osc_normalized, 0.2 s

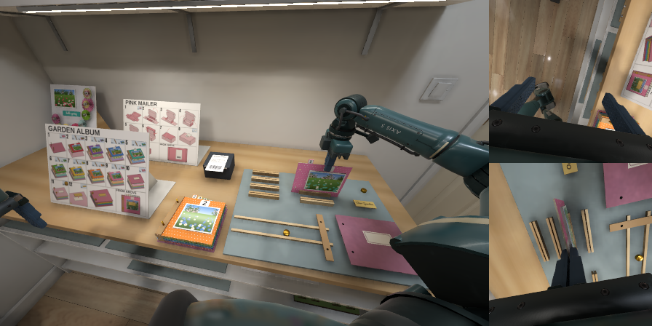R 432 -455 153, 0 -1 -100, -88 48 0, 1. L 375 324 219, 9 15 -98, 87 -49 1, 108. Base. Camera 111 -30 510, 75 -27 -61, -34 -94 0

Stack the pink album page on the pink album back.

[0.000, 0.000, 0.012, 0.000, 0.000, 0.000, 1.00, 0.002, -0.013, 0.000, -0.013, 0.005, -0.014, -0.96, 0.000, 0.000, 0.000]
